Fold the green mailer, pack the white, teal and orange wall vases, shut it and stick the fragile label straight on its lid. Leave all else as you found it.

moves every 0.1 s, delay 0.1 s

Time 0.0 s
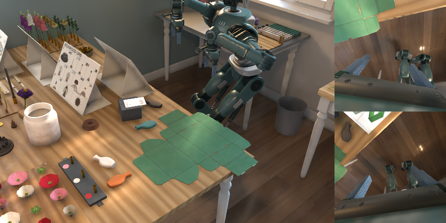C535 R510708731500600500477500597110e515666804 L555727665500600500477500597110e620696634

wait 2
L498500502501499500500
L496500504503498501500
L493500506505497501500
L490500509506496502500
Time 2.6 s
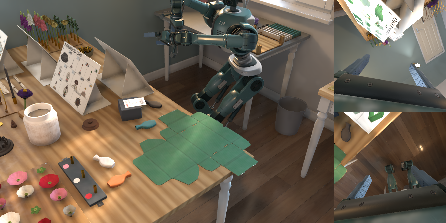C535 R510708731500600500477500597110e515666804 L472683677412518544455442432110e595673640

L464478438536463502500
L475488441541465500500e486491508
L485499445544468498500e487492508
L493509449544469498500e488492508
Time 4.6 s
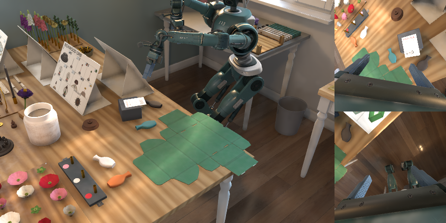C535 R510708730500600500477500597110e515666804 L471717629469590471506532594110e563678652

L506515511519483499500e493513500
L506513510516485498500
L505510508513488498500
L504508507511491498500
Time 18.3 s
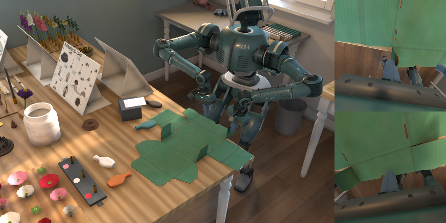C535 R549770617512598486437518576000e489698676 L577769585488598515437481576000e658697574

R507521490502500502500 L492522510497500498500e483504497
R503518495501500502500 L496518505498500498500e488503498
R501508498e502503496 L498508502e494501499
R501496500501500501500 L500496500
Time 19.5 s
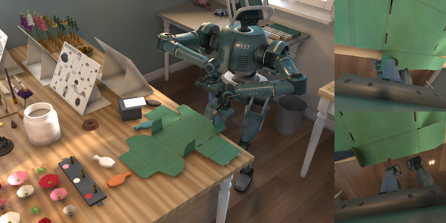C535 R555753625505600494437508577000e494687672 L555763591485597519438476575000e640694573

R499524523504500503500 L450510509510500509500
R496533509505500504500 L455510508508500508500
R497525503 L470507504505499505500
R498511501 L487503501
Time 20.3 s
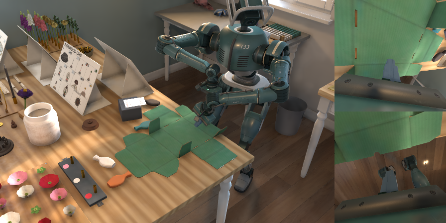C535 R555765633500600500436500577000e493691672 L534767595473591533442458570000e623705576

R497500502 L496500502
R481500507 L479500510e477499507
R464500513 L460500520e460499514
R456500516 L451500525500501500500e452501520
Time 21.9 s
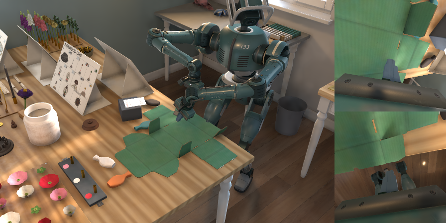C535 R532764646500600500436500577000e480691696 L510767607473591533443458570000e600706586

hold
hold
hold
R481503504 L523503496497500497500
R461507507e491502531 L545505492494500495500e533487479
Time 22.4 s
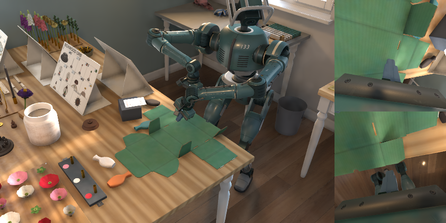C535 R531764645500600500436500577000e480691697 L510767606473591533442458570000e600706586

R454508509 L554506489493500494500e539483479
R456510508 L555506489493500494500
R469521505 L554506490493500493500
R481531502 L554507490493500493500
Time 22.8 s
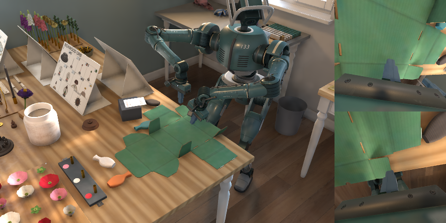C535 R513768649501600500436500577000e476693711 L531769602480595523439469573000e615700578

R492526501 L548515491494500494500
R498515500 L537521493495500495500e522499495
R500510499 L522519496e510500498
R501508499 L507512499e501502500
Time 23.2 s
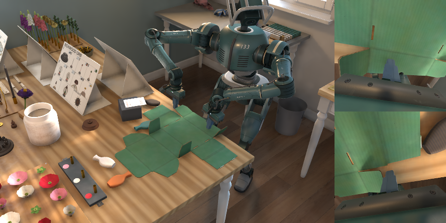C535 R508778650500600500436500577000e476698712 L552776598488598514437482575000e628698574

Re500500497 L501508500e498505501
L499506500
L500507500
L500508500
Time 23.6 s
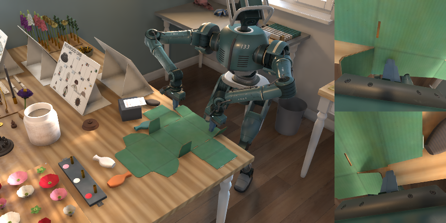C535 R508780650500600500436500577000e476698711 L553778598489599513437483576000e628699574

hold
hold
R503503498
R506503497500501500500
R509503496
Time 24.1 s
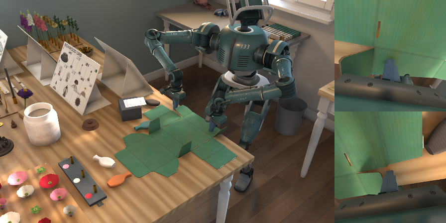C535 R508780649499600500436499577000e476698711 L553779598489599513437483576000e629699574

R509502496
R505499498
R504493498499500498500
R505483496496500496500
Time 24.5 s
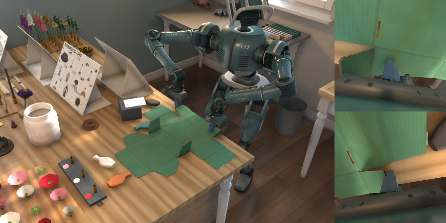C535 R510779649499600500437500578000e476698709 L553779598489599513437483576000e629699574

R507475492494500494500
R510474487491500493500
R513476483490500492500
R516483480492500493500
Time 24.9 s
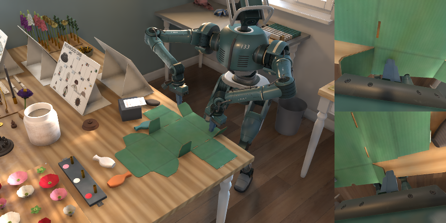C535 R514769644508599489438514577000e476696714 L553779598489598513437483576000e629699574

R519490477495500495500e502497484
R520497475e504496473
R519502475
R518508478501500501500
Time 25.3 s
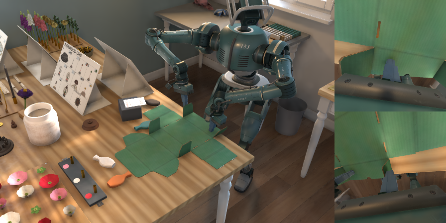C535 R522765635514598483439522576000e477695708 L553779598489599513437483576000e628699574

R516514480502500502500
R514519482503500503500
R512523484503500503500
R507522490503500502500
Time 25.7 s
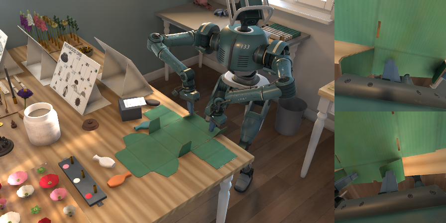C535 R529772626510599487438517577000e480697693 L553779598489599513437483576000e629699574

R503519495502500501500
R501514498
R500509499
R500510500
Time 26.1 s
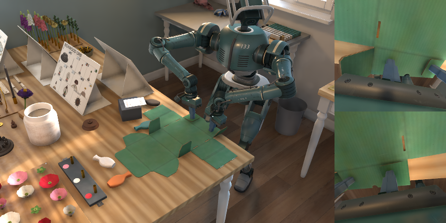C535 R531777624508599489438514577000e483700687 L553779598489599513437483576000e628699574

hold
R500511500
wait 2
L502487496500501499500
L504466492498501498500
L508453486497501498500
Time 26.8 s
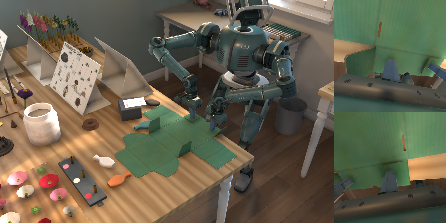C535 R531777624509599489438514577000e483700687 L554774597490599512437484576000e629698574

L514456482497501497500e515473501
L520468473497500496500
L526482466497500497500
L529498463499500499500
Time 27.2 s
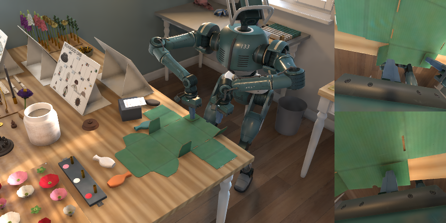C535 R531777624509599488438514577000e483700687 L561758588494600507437491577000e636688574

L527512466501500501500
L515519481503500502500
L503520495503500502500
L497521501503500502500
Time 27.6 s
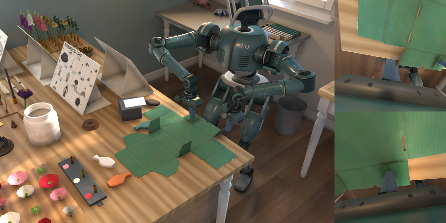C535 R531777624509599489438514577000e483700687 L570762577492599509438488577000e648691574

L495518504503500502500e495507499
L489505512504500503500e494500500
Re501504498 L482491521505500504500
L478491525504500503500
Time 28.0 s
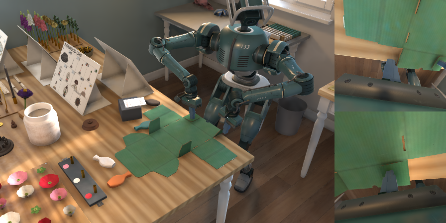C535 R531777624509599489438514577000e483700687 L566765583487598516438480576000e646694573

L477498526
L478507526499500499500
L479512524498500498500
L482519520497500498500
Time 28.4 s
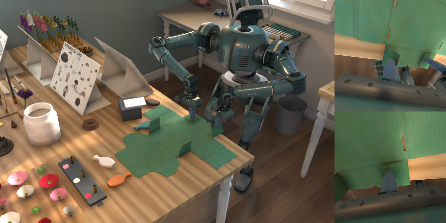C535 R531777624509599489438514577000e483700687 L558766593487598515439480576000e638693573

L485524516497500497500
L490525511498500497500
R500510500 L495520505498500499500
R501504499 L499509501
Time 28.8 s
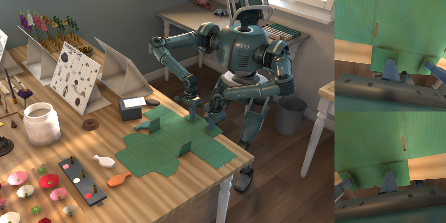C535 R531777624509599489438514577000e483700687 L552775599491599511438486577000e627697575

R501495499501500500500 L500496499
R501476500501500501500 L501478498499500499500
R499458499501500501500 L503463498498500498500e504478501
R501461488499498499500 L508460503497499497500e505473502
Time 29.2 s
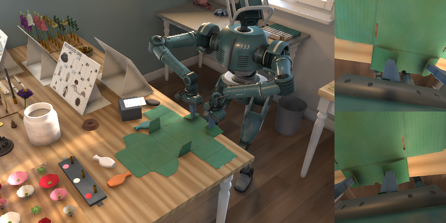C535 R531770624508599490438513577000e483697687 L553770598492599509438487577000e627696575

R504478474496496495500 L515469509497498496500e508477502
R507495461491494492500 L524485517497496497500e511484501
R510508454488493489500 L531500524497495497500
R511514451488493488500 L534506528498495497500
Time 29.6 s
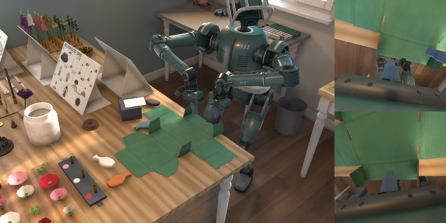C535 R533763611517597482434525571000e485695685 L561760604496600504434494575000e630686575

R510514454488494489500 L534508529498494497500
R506509471492497493500 L533507528498494498500
R501504490496499498500 L530506525498495498500e505496500
L519504517e500496501
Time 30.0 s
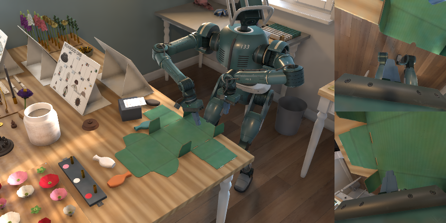C535 R536768596531591472434542562000e488705679 L575763616499600500428499569000e635685575

L508502508500499499500
hold
hold
R500500500
hold
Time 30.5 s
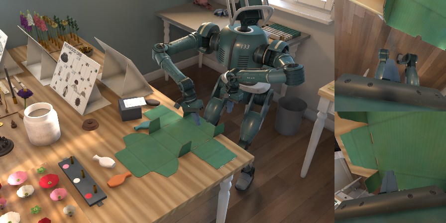C535 R536768596531591471434542562000e488705679 L579763619500600500426500568000e635684575

hold
B502504496
B507512488
L500501500 B512520480
B516526475
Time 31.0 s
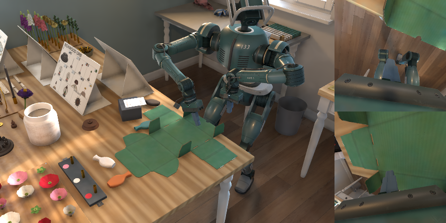C535 R535767594530591470435542563000e489705678 L578763616500600500428500569000e633684570

B518529472
B518529471
B517527473
L500500500 B514523478
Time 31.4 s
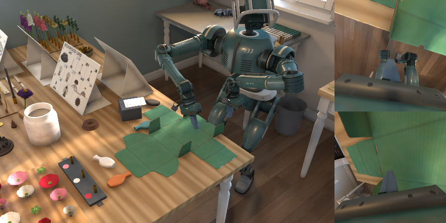C535 R532768588528591468440542568000e492705675 L577764607500600500433500575000e628684558

B509515485
B504507493
hold
hold
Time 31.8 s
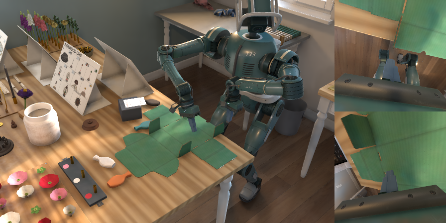C535 R530768583526591467443542571000e494705672 L576764600500600500437500578000e625684549

hold
hold
hold
R500518499
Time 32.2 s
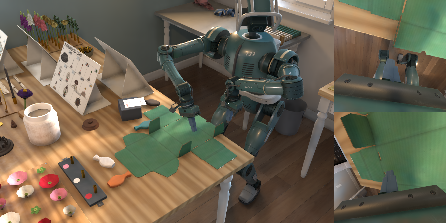C535 R530768584526591467443542571000e494705673 L576764600500600500437500578000e625684549

R499533498
R499530499
R500516499 L499500499
R500510500500500500500 L495500496
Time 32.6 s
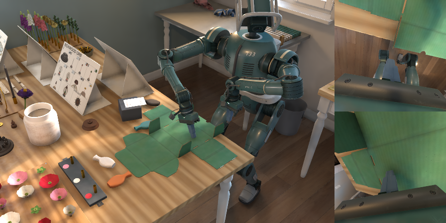C535 R529778583526591467443542571000e495711671 L576764600500600500437500578000e625684549

R501510500 L490501492
R500510501 L487501490
L486500489
L485495488
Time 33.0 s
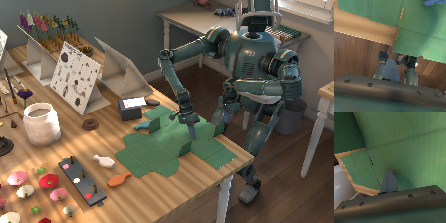C535 R529779583526590466443543570000e495712671 L571764597500600500437500578000e624684549

L483489486
L481487484
L479489482
L478493481
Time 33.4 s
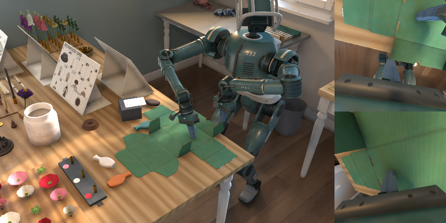C535 R529779583526590466443543570000e495712672 L565759592500600500437500578000e623683549

L477497480e492498503
L477503480
L478507480
L478510480
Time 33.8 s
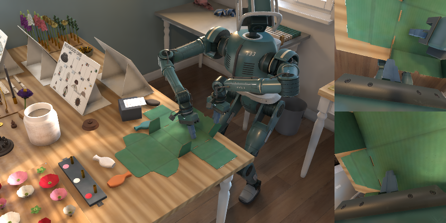C535 R529779583526590466443543570000e495712672 L556756584500600500437500578000e621682550

L478512481
L480514482
L483515484
L490509490
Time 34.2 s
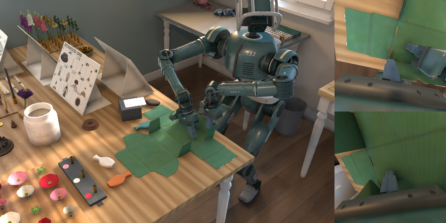C535 R529779583526590466443543570000e495712672 L546758577500600500437500578000e616685551

L496497495
L496479490499500501500e505487501
L492464480498499502500e506482502
L486465470498499503500e502485503
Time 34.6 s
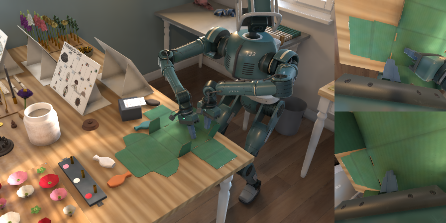C535 R529779583526590466443543570000e495712672 L544753573499600499437500578000e615685552

L478475464497500503500
L467492464496500504500
L459506468496500505500
L456514469496500505500
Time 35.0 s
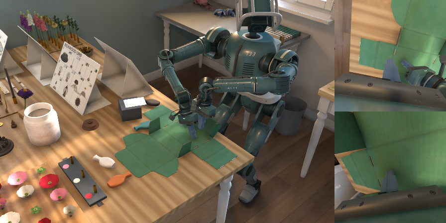C535 R529779583526590466443543570000e495712672 L530745557493600494436500577000e609683555

L456516470496500505500
L455518471495500505500e463517522
L457521475495500505500
L471530488496500504500
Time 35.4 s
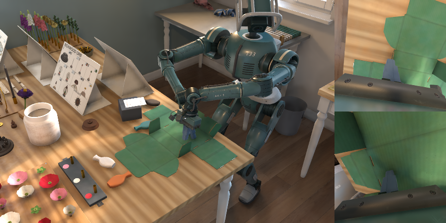C535 R529779583526590466443543570000e495712672 L512752545486598489436500577000e593692564

L485538500
L493529503
L497514502
L499504499
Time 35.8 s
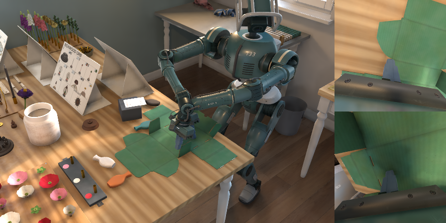C535 R529779583526590466443543570000e495712672 L508763545485598487436500577000e589698567

hold
hold
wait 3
L499502499
hold
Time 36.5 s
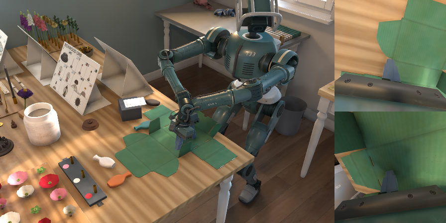C535 R529779583526590466443543570000e495712672 L508763545484598487436500577000e589699567

hold
hold
L504501502
L508500505
L511495508499500502500
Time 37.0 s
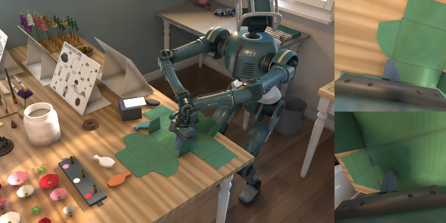C535 R529779583526590466443543570000e495712672 L508763546484598487436500577000e590699566

L513490511498500503500
L516491513498500502500e521482486
L517493515499500502500e520483488
L519496516499500501500e519485490
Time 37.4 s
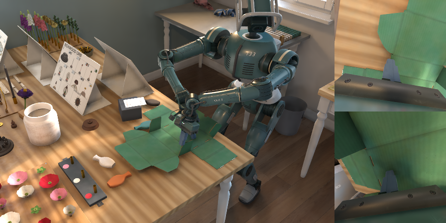C535 R529779583526590466443543570000e495712672 L513759549480596483436500577000e598692560

L520500517499500501500
L520503518499501501500
L521506517499501501500
L520509516499500501500
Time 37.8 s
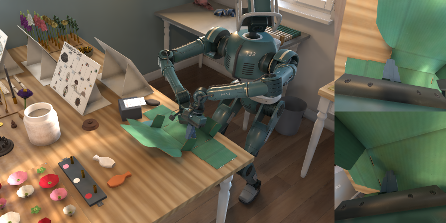C535 R529779583526590466443543570000e495712672 L520755555475595479437500577000e607686556

L519512515500499501500
L519515515500500501500
L518517514499500501500e507499497
L516520513498500501500
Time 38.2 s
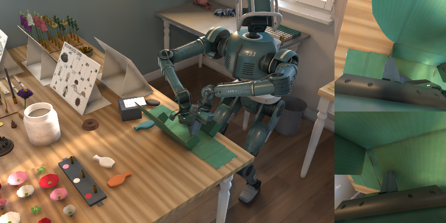C535 R529779583526590466443543570000e495712672 L528756562471593477437499577000e613684553

R501508501 L514520511499500501500
R500498501 L509515506500500501500
R499485503503500500500
R495470509507504502500 L500508498
